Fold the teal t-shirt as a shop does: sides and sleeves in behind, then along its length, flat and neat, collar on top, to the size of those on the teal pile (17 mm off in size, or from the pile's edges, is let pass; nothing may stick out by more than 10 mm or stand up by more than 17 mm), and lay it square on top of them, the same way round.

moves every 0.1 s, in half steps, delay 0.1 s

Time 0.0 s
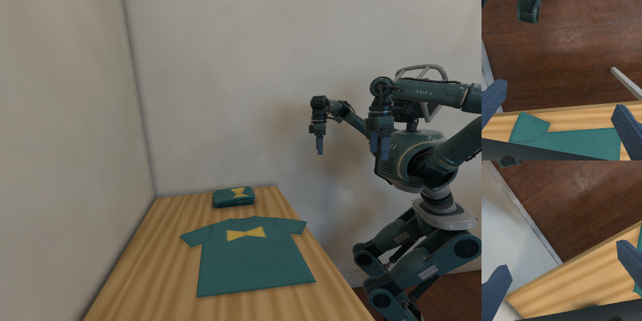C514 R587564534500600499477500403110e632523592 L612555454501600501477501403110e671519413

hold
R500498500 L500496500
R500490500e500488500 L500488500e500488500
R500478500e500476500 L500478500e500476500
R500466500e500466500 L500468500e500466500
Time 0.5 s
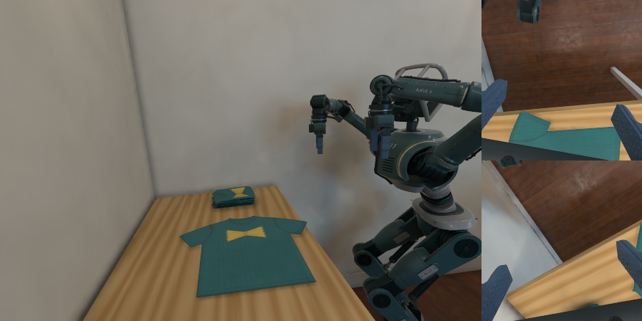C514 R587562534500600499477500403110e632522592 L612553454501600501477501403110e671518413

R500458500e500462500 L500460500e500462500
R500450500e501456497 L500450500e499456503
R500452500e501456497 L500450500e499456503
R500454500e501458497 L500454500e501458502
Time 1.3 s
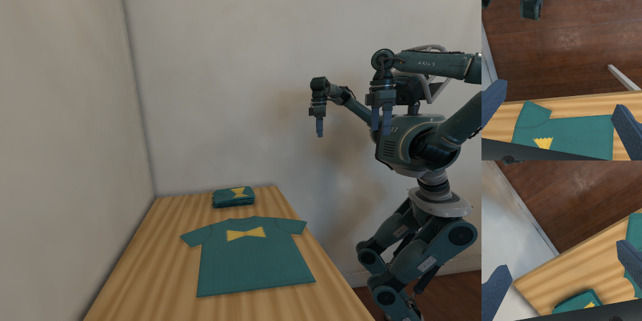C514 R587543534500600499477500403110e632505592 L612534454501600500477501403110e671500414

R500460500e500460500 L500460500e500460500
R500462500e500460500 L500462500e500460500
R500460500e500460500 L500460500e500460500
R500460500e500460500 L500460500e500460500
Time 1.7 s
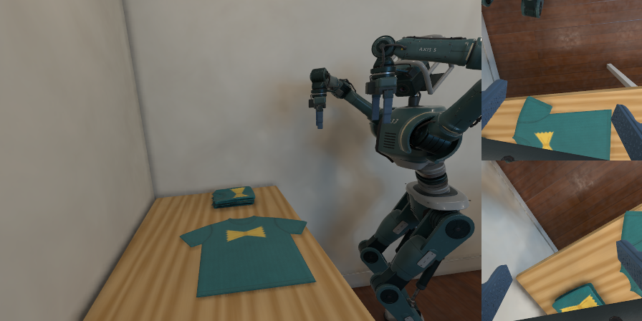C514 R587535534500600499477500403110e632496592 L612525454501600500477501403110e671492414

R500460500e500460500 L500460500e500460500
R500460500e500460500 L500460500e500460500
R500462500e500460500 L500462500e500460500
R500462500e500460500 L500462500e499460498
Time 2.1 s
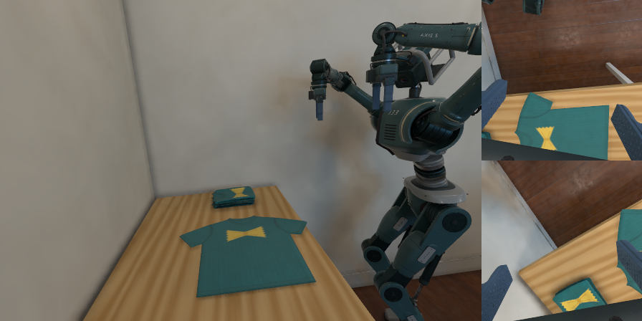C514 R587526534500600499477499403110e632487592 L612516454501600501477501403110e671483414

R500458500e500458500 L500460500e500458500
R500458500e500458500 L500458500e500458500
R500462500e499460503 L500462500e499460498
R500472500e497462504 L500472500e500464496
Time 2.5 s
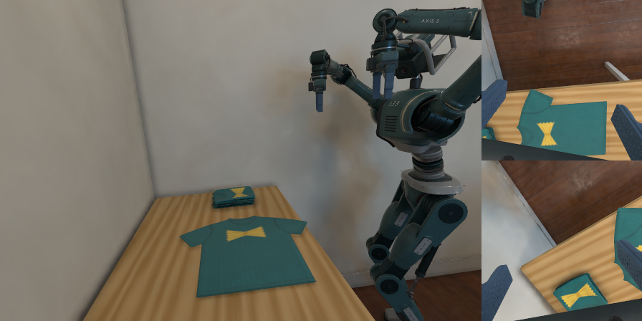C514 R587517534500600499477499403110e632478592 L612508454501600500477501403110e671474414

R500484500e497476504 L500484500e501476497
hold
hold
hold
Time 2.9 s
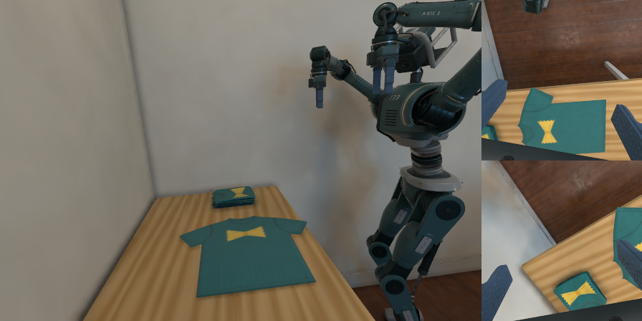C514 R587514534501600499477500403110e632473593 L612505454501600501477501403110e671469413

R500498500
hold
hold
B504503502
B509508506
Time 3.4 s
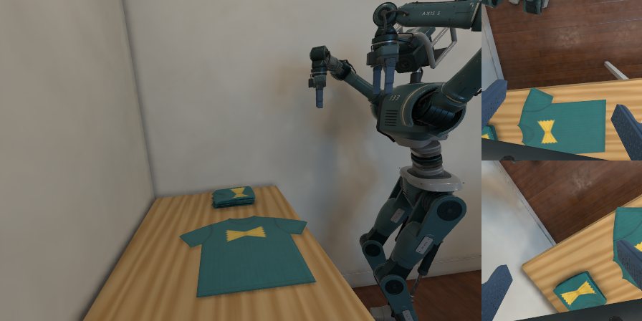C514 R587514534500600499477499403110e632473593 L612505454501600501477501403110e671469413

B514513510
B519518514
B524522517
B528526519
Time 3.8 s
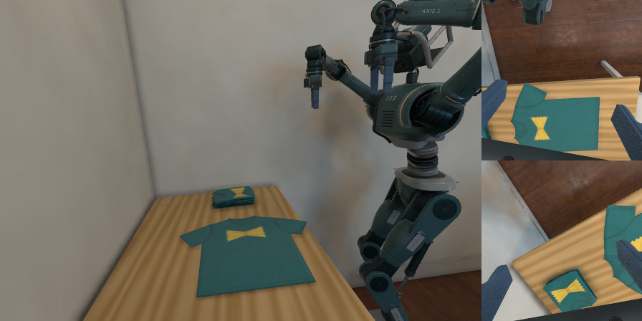C514 R579514526500600499481499402110e623473587 L606505447500600500480500402110e668469409

B532530522
B535533524
B537535526
B539537527
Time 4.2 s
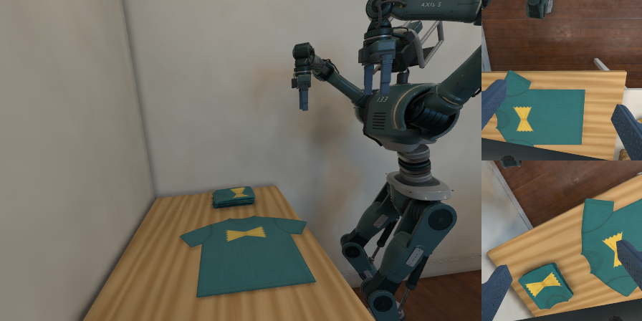C514 R562514508500600499487500401110e603473573 L595505432500600501487501401110e659469398

B540538528
B540538529
B540538529
B539537528
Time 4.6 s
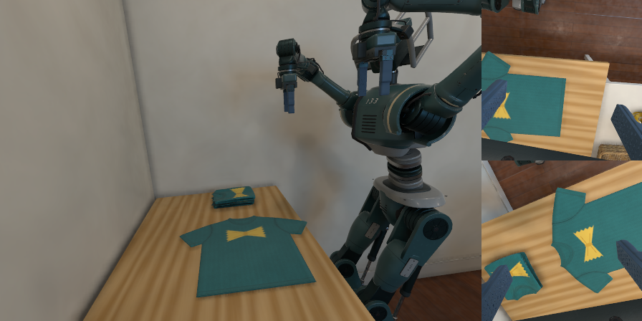C514 R543514485501600499496500400110e579473553 L582505411500600501495501400110e650469384

B537535526
B535533525
B532530522
B529527520
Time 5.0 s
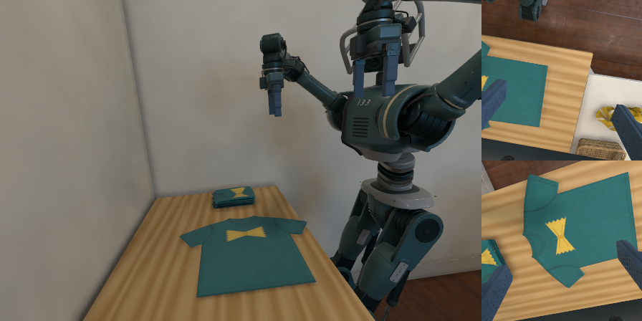C514 R527514462501600500504500400110e558473533 L572505392500600501503501400110e642469369

B524523517
B520519514
B515514510
B510508507
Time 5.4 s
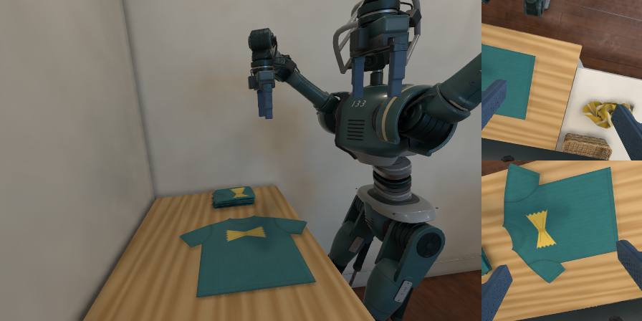C514 R519514447501600500509500400110e544473518 L567505379500600501508501400110e637469359

B504503503
hold
hold
hold
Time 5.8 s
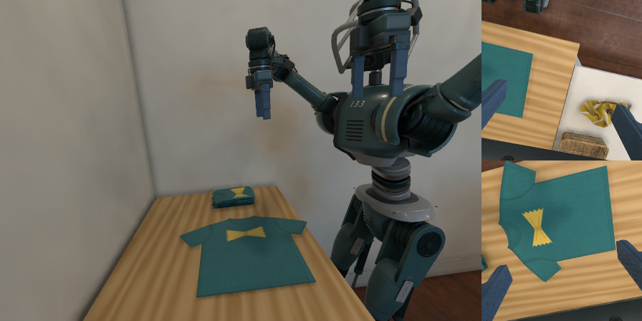C514 R517514445501600500509500400110e541473514 L566505377500600501509501400110e636469357

hold
hold
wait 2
R501500497
R503502494497502499500
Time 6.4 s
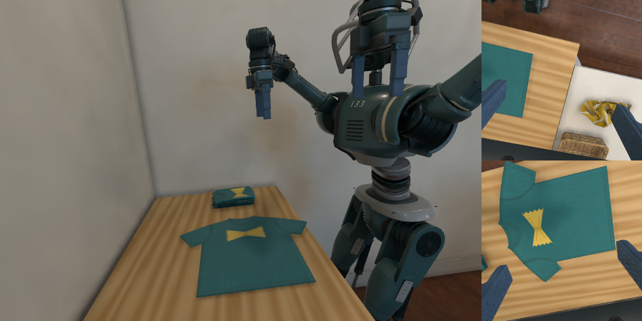C514 R517514445501600500509500400110e541473515 L566505377500600501509501400110e636469357

R506506485494506497500
R508508477487508493500
R512510468484512491500e498502501
R517510461480516488500
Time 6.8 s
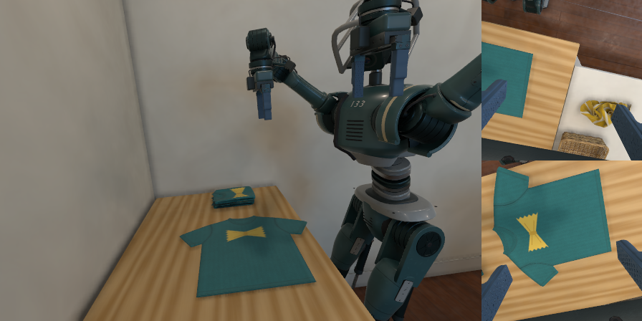C514 R518515442503600494506494400110e540474515 L566505377500600501509501400110e636469357

R521510452476518486500e497504502
R524508444473522481500e494508501
R527504437471528477500e494508501
R528500432468532472500e493510504
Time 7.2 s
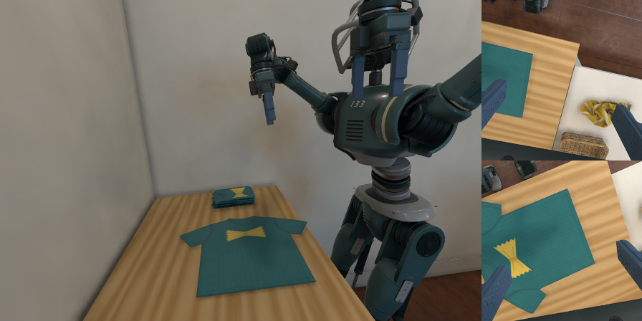C514 R522517431511597477490478403110e540475515 L566505377500600501509501400110e636469357

R529494429465536467500e493510504
R527488425465542462500e491512505
R523480426466546455500e489514504
R516472425465550449500e489514504
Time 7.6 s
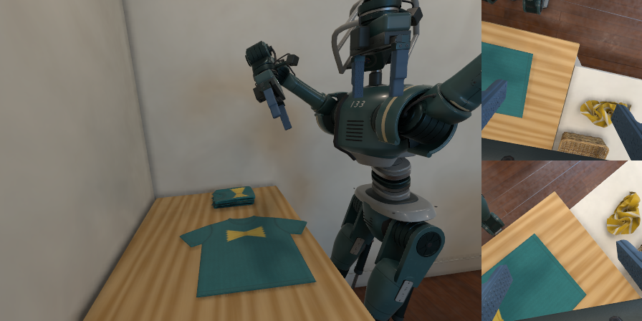C514 R528516416523583449458462418110e538477515 L566505377500600501509501400110e636469357

R508466427466554443500e489516504
R496462431467556436500e489516504
R484460438468558431500e489516504
R468460447470560425500e489518504
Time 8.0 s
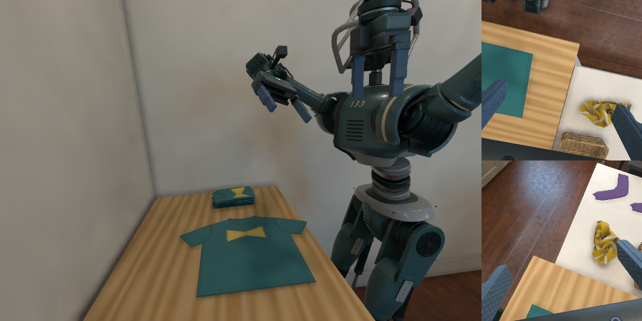C514 R530509400527556421417472452110e536480515 L566505377500600501509501400110e636469357

R453466457471562422500e489518504
R437472469473564419500
R423484481474566416500
R409498496473568414500
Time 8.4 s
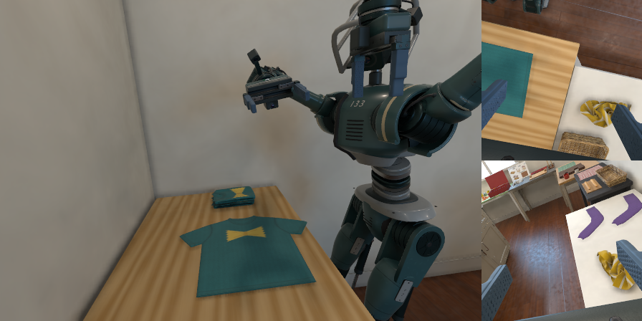C514 R520501390509525404403522497110e534484516 L566505377500600501509501400110e636469357

R393512513472570417500
R380528535474572421500
R367546558476576424500
R357568584481580428500e484538520
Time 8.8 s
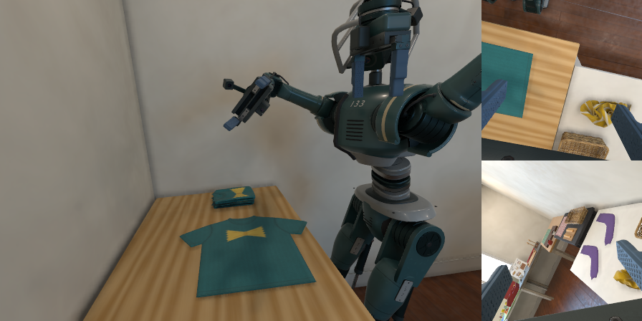C514 R498504393469512406443577528110e531489518 L566505377500600501509501400110e636469357

R349592616488584433500e481548527
R357616646497584437500e482550533
R375636667506582440500e485550538
R405650679514574439500e487554542
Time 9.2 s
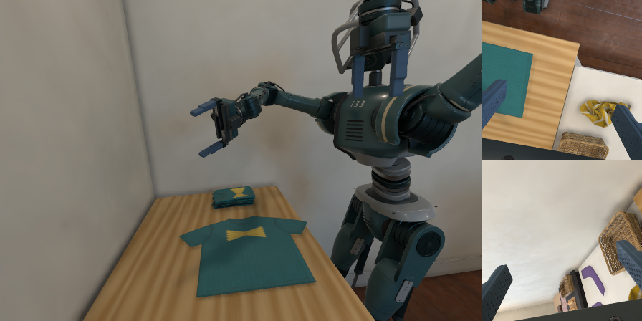C514 R467523417429530436510594534110e528498523 L566505377500600501509501400110e636469357

R438654676521562438500e490554540
R470650670523550439500e494556542
R500642658523540439500e497554540
R522628639519532439500
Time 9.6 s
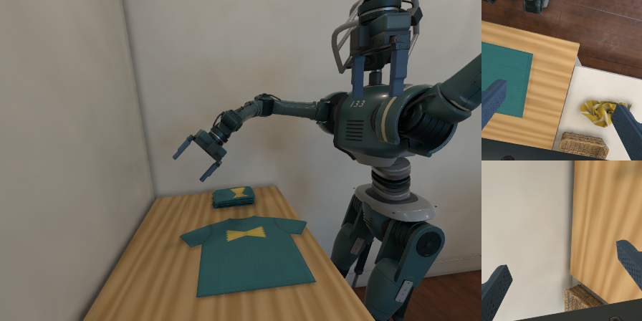C514 R452556455432570478564572527110e525510533 L566505377500600501509501400110e636469357

R536610619515526444500
R548594604512520448500
R553580587508514452500
R550564570505510456500
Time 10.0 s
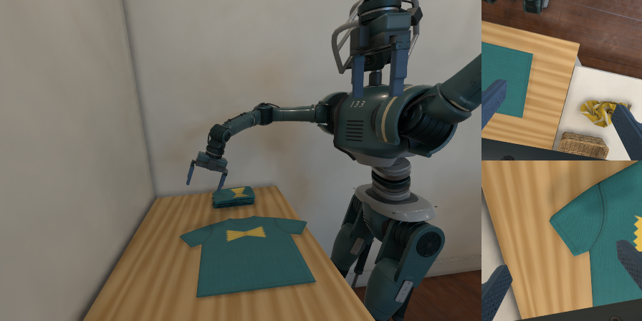C514 R459581482465594497592535517110e526519541 L566505377500600501509501400110e636469357

R545550557502508462500
R539536542500506470500
R531526531501504477500
R521516521500502484500
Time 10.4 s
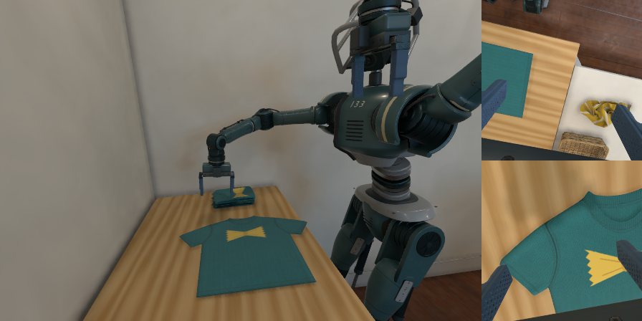C514 R469593494493600500599507511110e527525545 L566505377500600501509501400110e636469357

R511508508
R504502503
hold
hold
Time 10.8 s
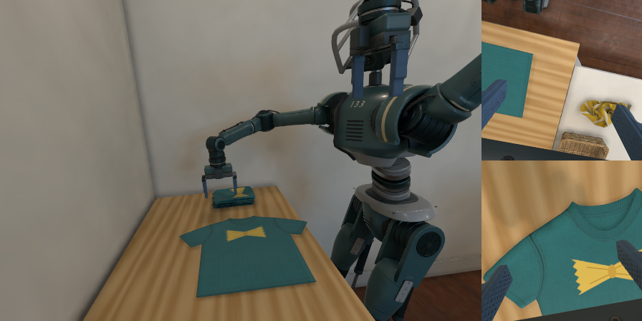C514 R472595497500600500599500511110e528527547 L566505377500600501509501400110e636469357

hold
L499500498
L497502495503500501500
L495502487505500504500
L492504477508502507500
L487508468511502508500
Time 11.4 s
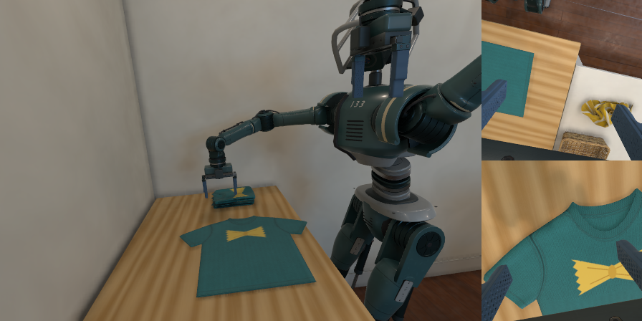C514 R472595497500600500599500511110e528527547 L566505376499600502509502400110e636470356

L483514461513504511500e502534471
L479518454516504512500e505542468
L476524449518504513500e499550462
L471534443519506514500
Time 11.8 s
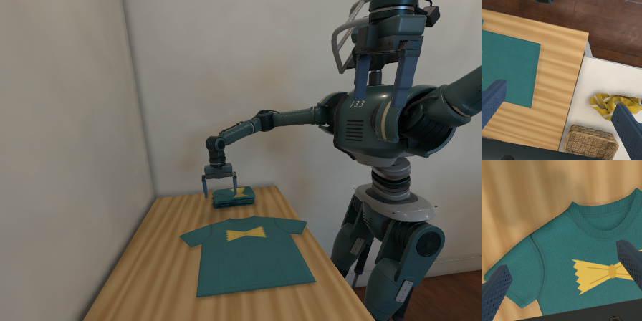C514 R472595497500600500599500511110e528526547 L562507368492599513506513401110e637478349

L465544441519508514500
L460554444519508514500
L453566448518510513500e473578460
L447580454517514511500e463584461
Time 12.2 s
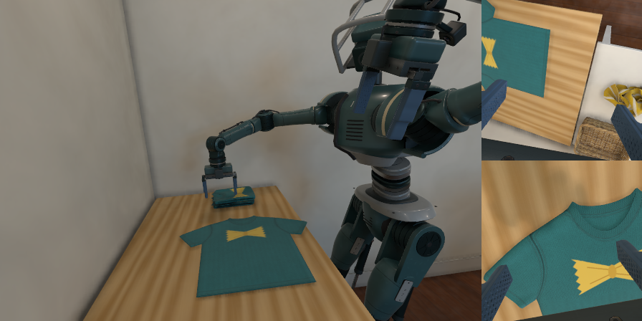C514 R472595497500600500599500511110e528526546 L555516356482594529498529404110e634492340

L439592465516516512500e453588464
L431600479513518511500e445588471
L424606494512524509500e430584477
L419610511508526507500
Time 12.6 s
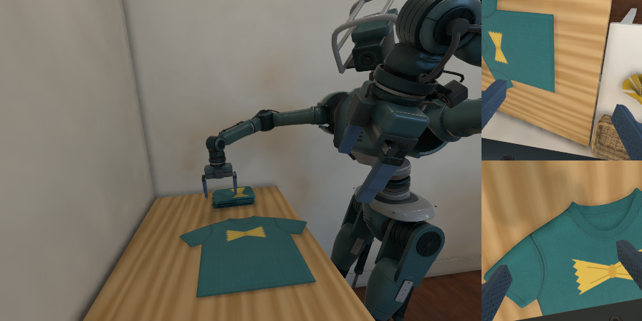C514 R472595497499600500599501511110e528526547 L542535348479588543484540410110e624511332

L417612528504530507500e415574495
L417612544501534506500e406568504
L416606558496536505500e402552513
L417598569491540505500e398542522
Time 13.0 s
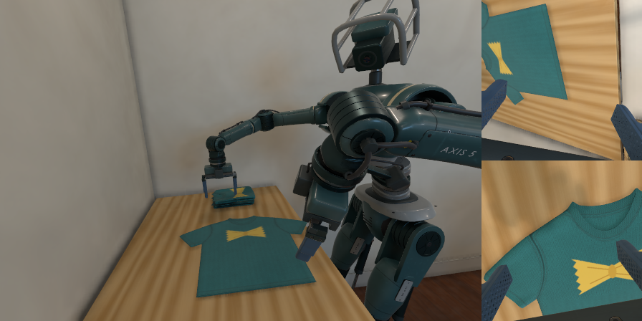C514 R472595497499600500599501511110e528526546 L524559354485585551462543418110e605528331

L419590577488542507500e398536531
L427580579484544509500e400526537
L433570581482544508500e405516543
L438560578477546508500e406508550
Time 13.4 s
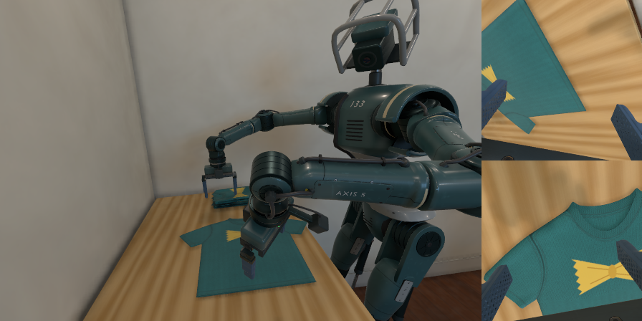C514 R472595497500600500599500511110e528526547 L507579370497588547436534432110e583536337

L442550573475544509500e414500552
L447540566475544509500e424494553
L454532557475542509500e433490553
L456524549476538511500e445486549
